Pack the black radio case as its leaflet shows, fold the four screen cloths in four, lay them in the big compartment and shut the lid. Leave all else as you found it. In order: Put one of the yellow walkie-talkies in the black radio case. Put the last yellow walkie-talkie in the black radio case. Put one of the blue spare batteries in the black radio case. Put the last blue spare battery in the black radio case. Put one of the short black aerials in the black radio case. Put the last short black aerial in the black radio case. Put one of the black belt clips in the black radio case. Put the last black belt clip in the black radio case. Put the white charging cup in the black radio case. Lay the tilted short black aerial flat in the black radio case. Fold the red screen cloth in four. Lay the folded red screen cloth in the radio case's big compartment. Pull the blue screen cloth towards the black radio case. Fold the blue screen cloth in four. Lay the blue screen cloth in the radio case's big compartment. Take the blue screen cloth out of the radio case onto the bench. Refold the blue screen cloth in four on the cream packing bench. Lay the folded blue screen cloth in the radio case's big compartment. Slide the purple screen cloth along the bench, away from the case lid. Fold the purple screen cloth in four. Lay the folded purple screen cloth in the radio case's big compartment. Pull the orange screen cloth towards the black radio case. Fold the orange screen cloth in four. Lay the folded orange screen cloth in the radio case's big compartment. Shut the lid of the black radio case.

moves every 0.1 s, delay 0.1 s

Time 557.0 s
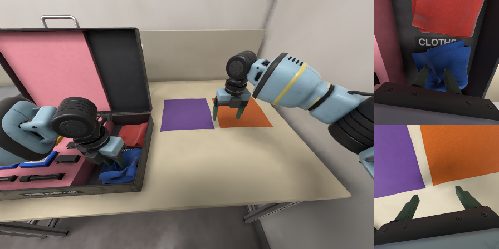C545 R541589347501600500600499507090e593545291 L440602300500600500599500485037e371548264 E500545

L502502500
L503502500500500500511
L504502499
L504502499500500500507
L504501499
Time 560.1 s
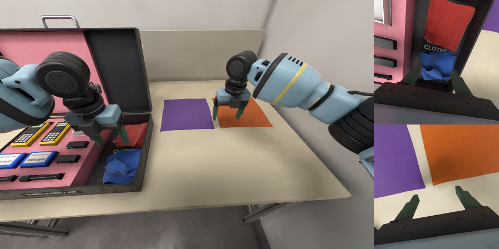C545 R541589347501600500600499507090e593545291 L442582308500600500600500506070e376541270 E500545

L498502496500511500500e496498496
L497502495500514500495
L497502495500516500500
L497502495500517500497
L497503495500517501500
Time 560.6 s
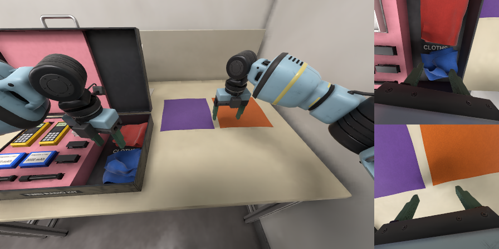C545 R541589347500600500600500507090e593545291 L441583306500600500598500482060e374541268 E500545

L497502495500517501497
L497502495500517500500
L496502495500517500496
L496502495500517500500
L497502495500517500497
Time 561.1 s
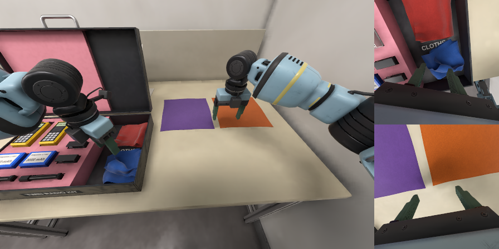C545 R541589347500600500600500507090e593545291 L439584303500600500587500451053e372542265 E500545

L497503495500516500500
L497503495500516500497e495498494
L497502495500517500500
L497502495500517501497
L497503495500517501500
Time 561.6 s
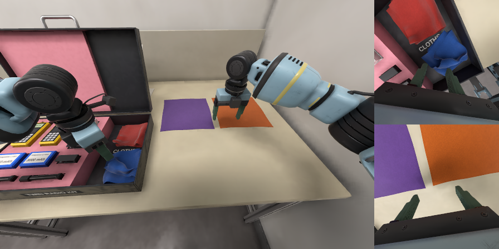C545 R541589347500600500600500507090e593545291 L437585300500600500568500426044e370543263 E500545

L497503495500517500500
L497504496500517500500
L498506497500517500496
L498507497500517500500
L498508497500516500500
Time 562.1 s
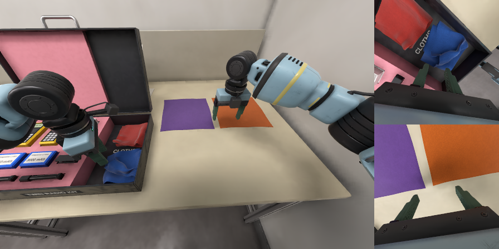C545 R541589347500600500600500507090e593545291 L436588298500600500541500409040e369544261 E500545

L498507497500516500500
L498507497500517500497
L498509497500515500500
L498512497500513501500
L499516498500508501500
